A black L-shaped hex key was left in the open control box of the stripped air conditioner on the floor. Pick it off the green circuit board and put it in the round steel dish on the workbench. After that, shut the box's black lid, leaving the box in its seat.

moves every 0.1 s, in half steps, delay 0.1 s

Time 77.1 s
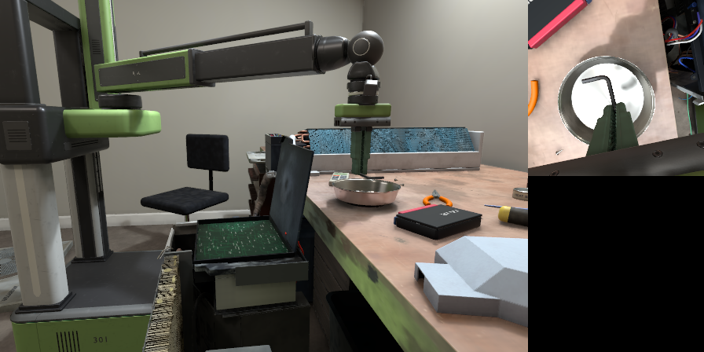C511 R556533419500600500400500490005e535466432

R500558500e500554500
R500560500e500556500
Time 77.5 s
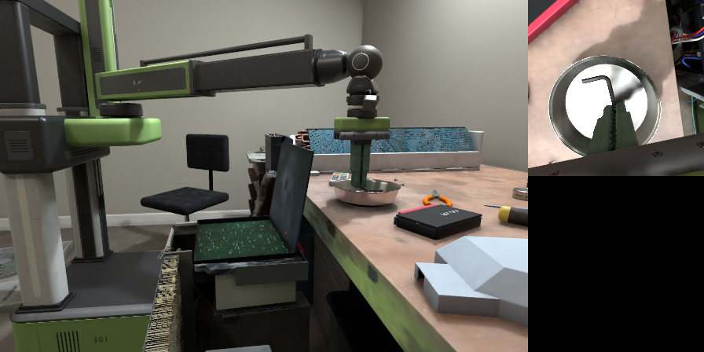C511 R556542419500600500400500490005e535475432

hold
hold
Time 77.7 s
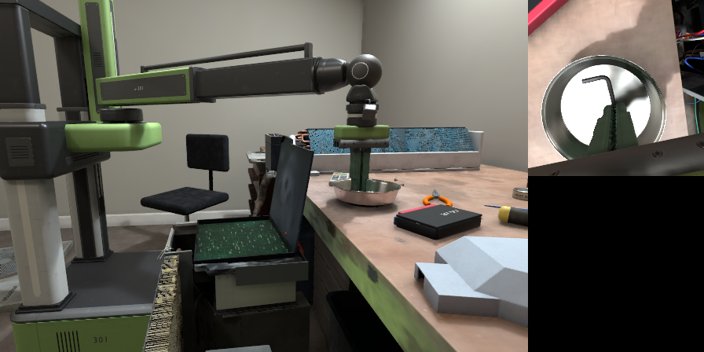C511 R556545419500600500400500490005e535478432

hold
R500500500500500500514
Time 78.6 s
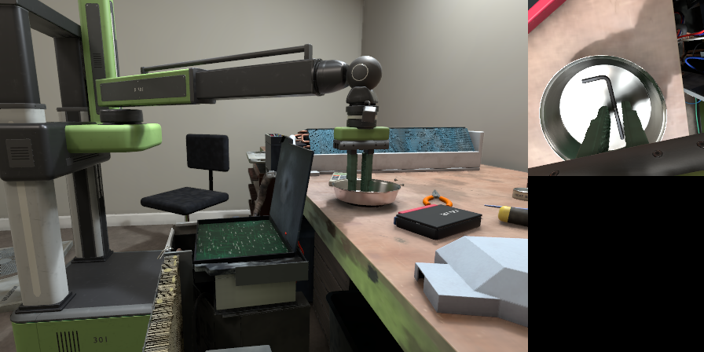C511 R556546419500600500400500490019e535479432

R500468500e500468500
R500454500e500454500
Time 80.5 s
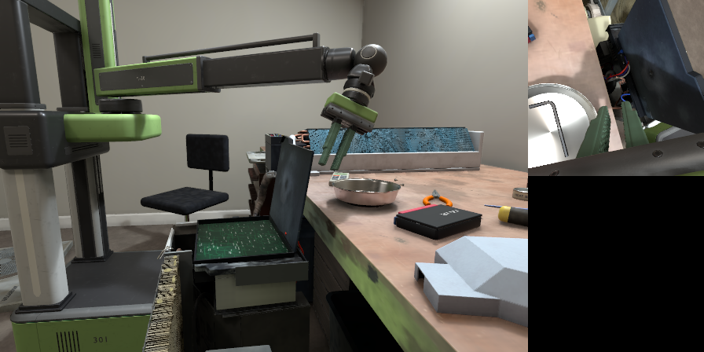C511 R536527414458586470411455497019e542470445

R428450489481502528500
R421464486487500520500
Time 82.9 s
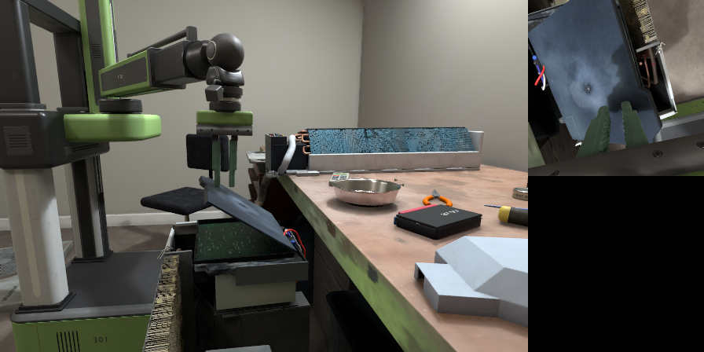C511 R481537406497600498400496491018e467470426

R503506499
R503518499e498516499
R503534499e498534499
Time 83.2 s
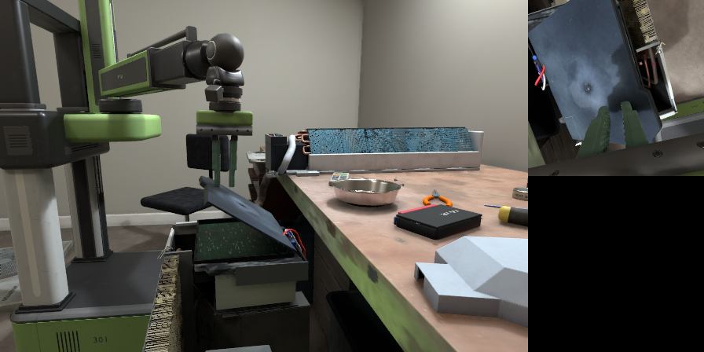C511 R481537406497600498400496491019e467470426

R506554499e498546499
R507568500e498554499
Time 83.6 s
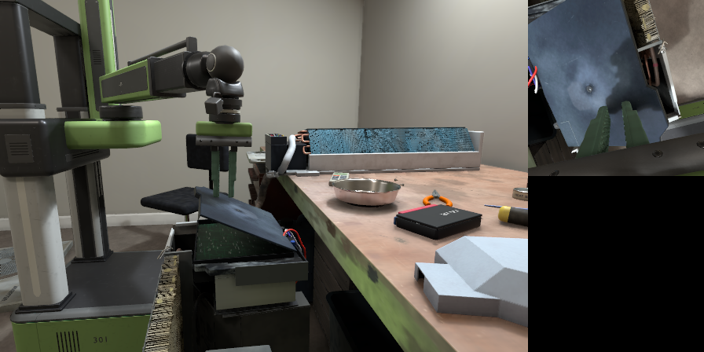C511 R481543405496600498401496491019e467477426

R507570500e497556498
R509566501e498556499
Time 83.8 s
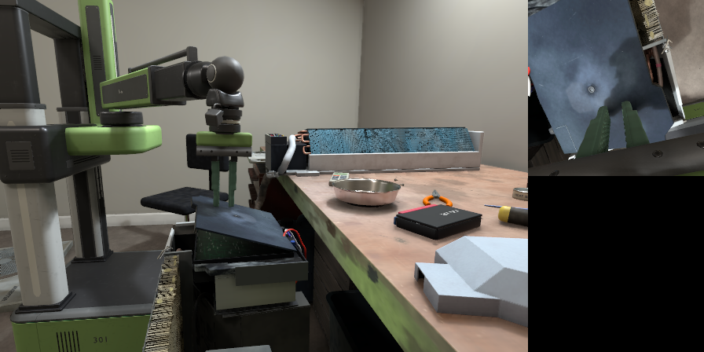C511 R480549405496600498401496491019e467482426

R509554501e500554500
R509536501e500536500
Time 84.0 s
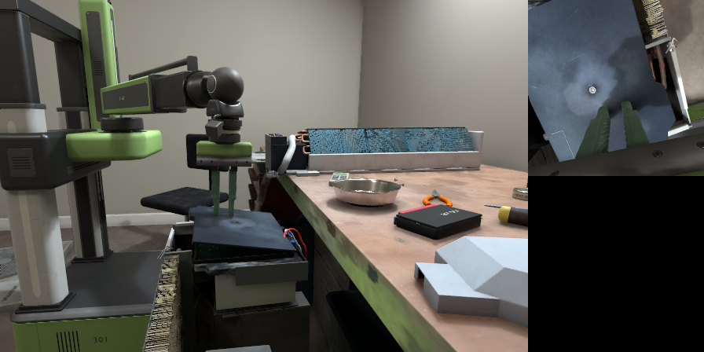C511 R480554405496600498401496491020e467487426

hold
hold
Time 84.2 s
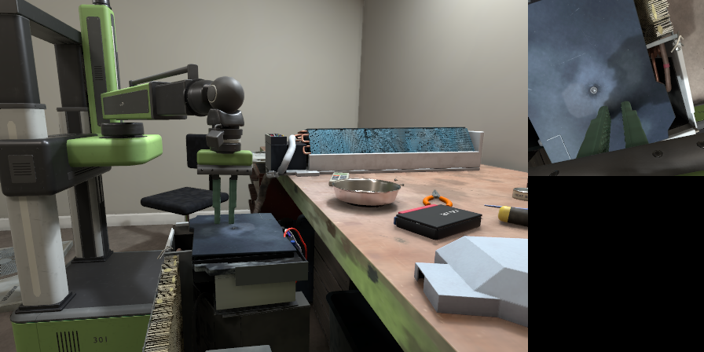C511 R480557405496600498401496491018e467491425

R501502498499500502500
hold
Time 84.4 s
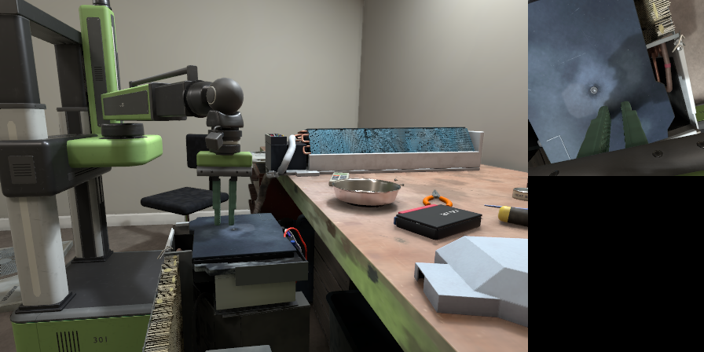C511 R480557405496600498401496490018e467491425

hold
R503502499
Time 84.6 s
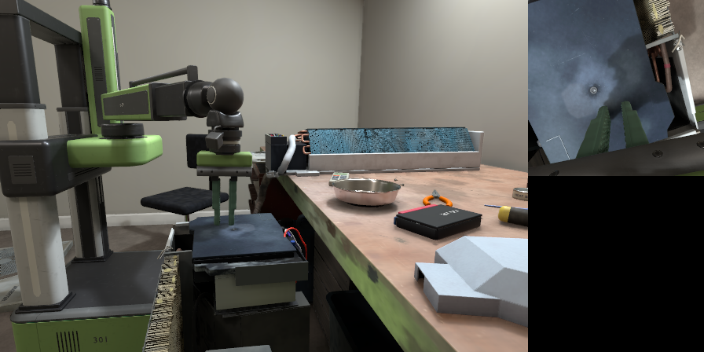C511 R480557405496600498401496490019e467491425

hold
hold
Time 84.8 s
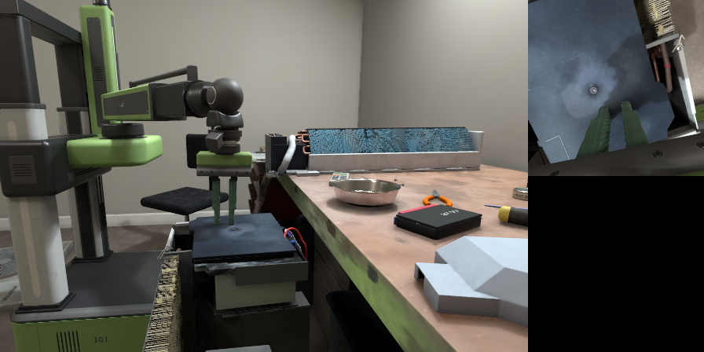C511 R480558405496600498401496490019e467491425

R503494499e503494502
R503480499e503480502
R503462499e503462502
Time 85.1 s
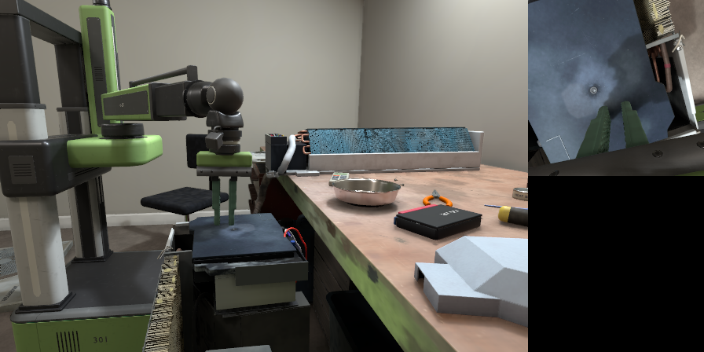C511 R480557405496600498401496490019e467491425

R502442501e504450501
R501430498e502444501
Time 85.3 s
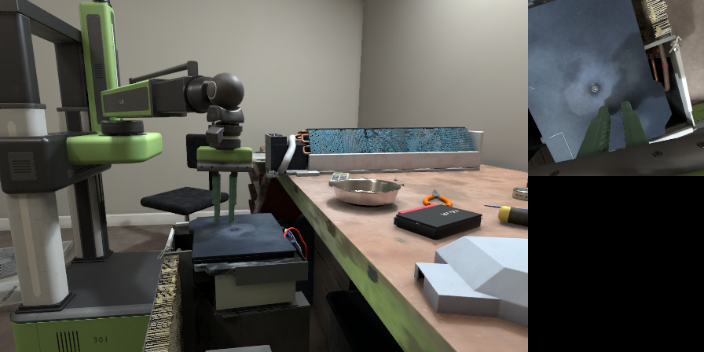C511 R481554405496600498401496491019e467488425

R500430500e502442501
R500430500e500442500
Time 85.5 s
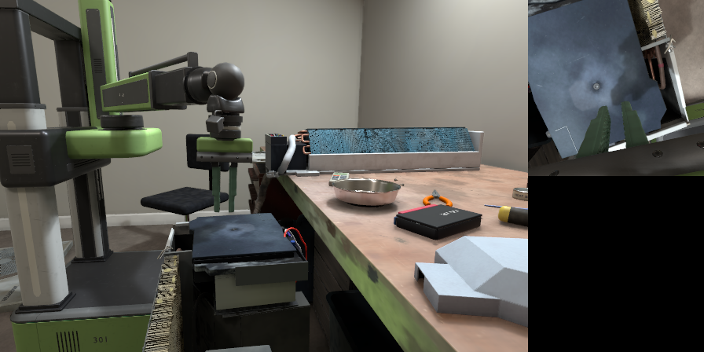C511 R481549405496600498401495491019e467483426

R502430501e500442500
R502432501e500444500
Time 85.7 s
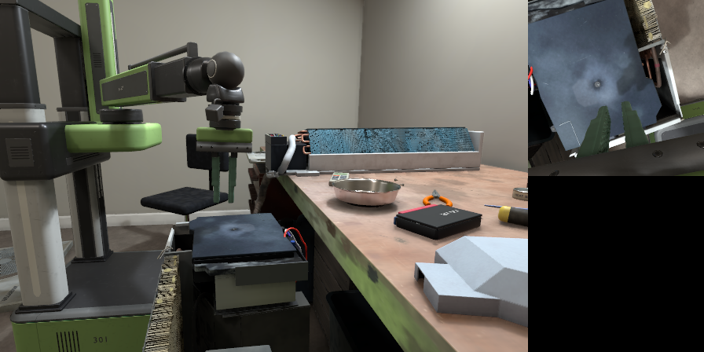C511 R481544405495600498401495491019e467478426

R500442500e498444499
R500458500e498458499
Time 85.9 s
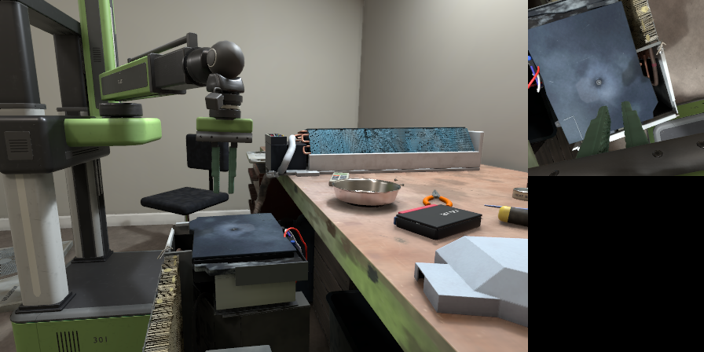C511 R481539405496600498401495491019e467473426

hold
hold
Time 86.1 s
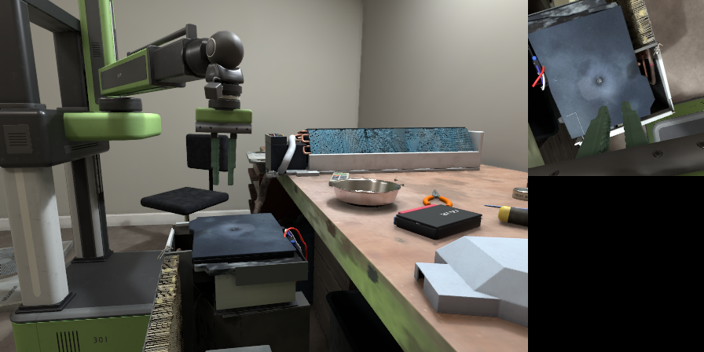C511 R481535405496600498401496491019e467469426

hold
hold
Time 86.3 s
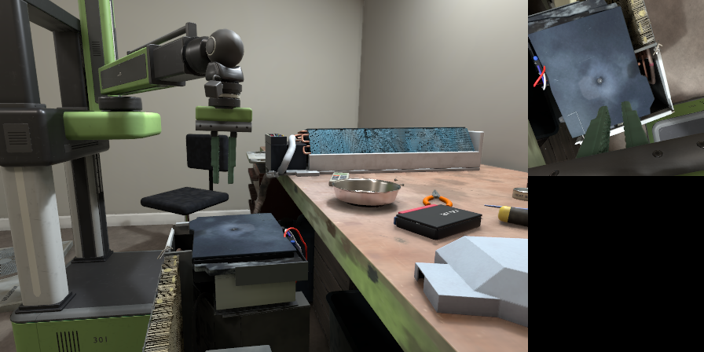C511 R481535405496600498401496491019e467468426

hold
hold
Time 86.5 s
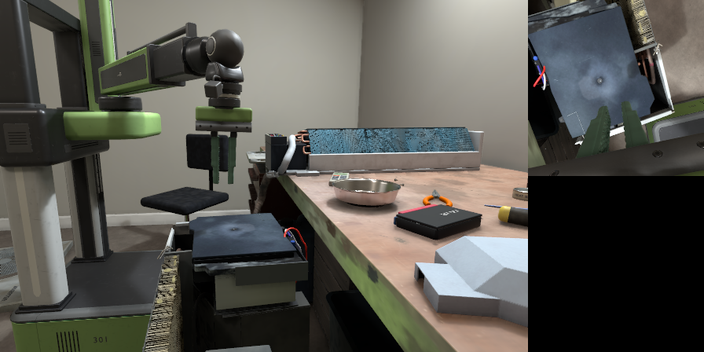C511 R481535405496600498401496491019e467468426

hold
hold
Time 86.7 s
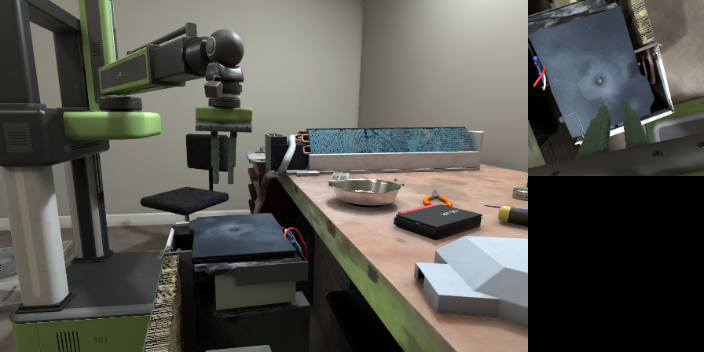C511 R481535405496600498401496491019e467468426

hold
hold
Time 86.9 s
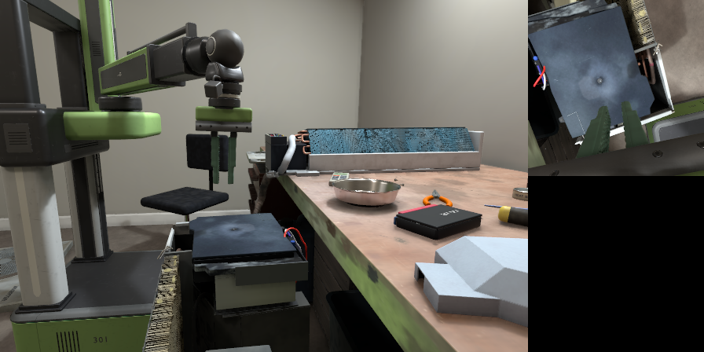C511 R481535405496600498401496491019e467468426

done
